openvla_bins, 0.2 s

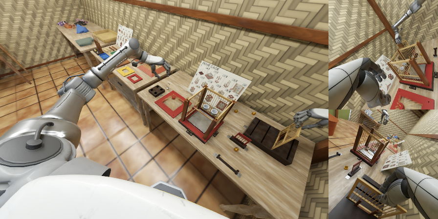R 743 91 592, 0 64 77, -67 -57 47, 1, tips 17 43 134, 25 61 136, 6 61 136, -11 79 131. L -8 -222 718, 34 59 73, -94 25 24, 44, tips 14 -20 134, 25 -81 136, 6 -81 135, -11 -82 131. Base. Camera 736, 0 -64 -77

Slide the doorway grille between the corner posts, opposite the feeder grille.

128 118 116 128 128 128 0 128 128 128 128 128 128 128 128 128 128 128 128 128 128 128 128 128 128 110 128 128 128 128 128 128 128 128 128 128 128 128 128 128 128
